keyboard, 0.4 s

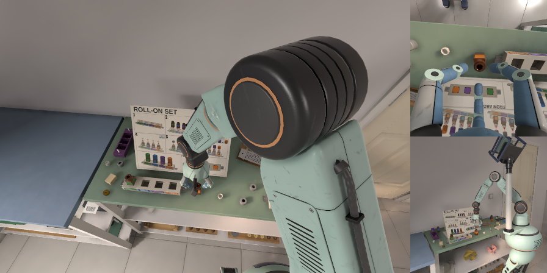R -30 662 299, 1 100 -1, -85 1 53, 46, tips 0 -31 147, 27 16 146, -26 15 146. Base. Camera 1562, 0 78 62, 100 0 0

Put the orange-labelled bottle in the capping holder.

> a2 f26 s2
